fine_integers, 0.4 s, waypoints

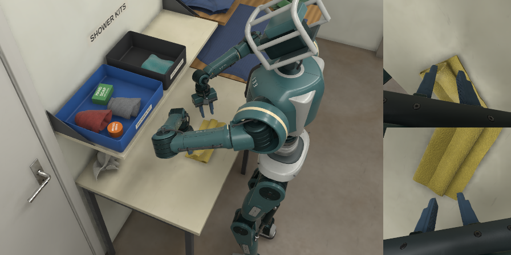R 377 -152 850, -20 5 -98, 70 71 -10, 36. L 372 78 847, -19 -3 -98, 73 -67 -12, 36. Base. Camera -107 1062 2255, 28 -59 -76, -91 -41 -1
37693,-15238,84979,-11310,-27149,455,3591,37242,7797,84656,-28094,-12499,2898,3565,0,0,0

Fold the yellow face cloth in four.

37859,-15602,85579,-11458,-27596,155,3591,37623,8410,85256,-28337,-12593,2282,3565,-8,-40,0
